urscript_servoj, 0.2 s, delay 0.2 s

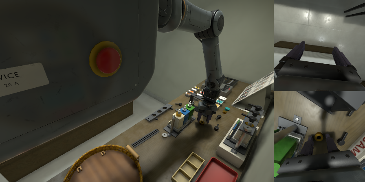R joints -15 86 -87 72 13 14 -33, -30 -698 835, 0 0 -100, -81 -58 0, 43. L joints 26 -10 -30 86 13 -114 20, 505 -1 1054, 0 0 -100, 0 100 0, 94. Torso joints 590. Base. Camera -247 21 1423, 67 -54 -51, -64 -77 -1
servoj([-0.2632, 1.5045, -1.5241, 1.2625, 0.2203, 0.2385, -0.5696]) # right
rq_move(138) # right
servoj([0.4551, -0.1744, -0.5307, 1.5010, 0.2193, -1.9875, 0.3487]) # left
rq_move(0) # left
set_torso([0.590])
set_base([0.000, 0.000, 0.0000])

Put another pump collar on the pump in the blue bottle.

servoj([-0.2534, 1.4469, -1.5139, 1.1953, 0.2011, 0.2500, -0.5678]) # right
set_base([0.000, 0.000, -0.0003])
